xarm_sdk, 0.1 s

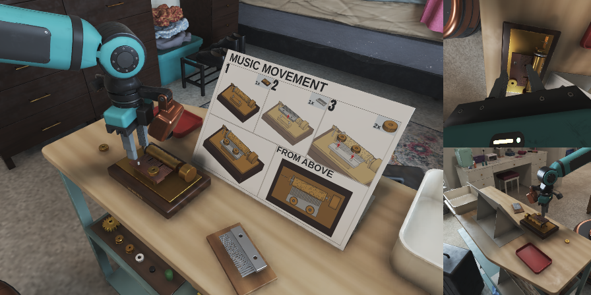R 660 -113 871, 1 1 -100, 86 51 1, 39. Camera 443 -643 1304, 52 59 -62, 75 -66 1
arm.set_servo_cartesian([660.3, -112.8, 870.9, 179.4, -0.4, 120.8])
arm.set_gripper_position(304)

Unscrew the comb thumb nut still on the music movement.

arm.set_servo_cartesian([664.2, -158.7, 868.9, 180.0, 0.1, 112.3])
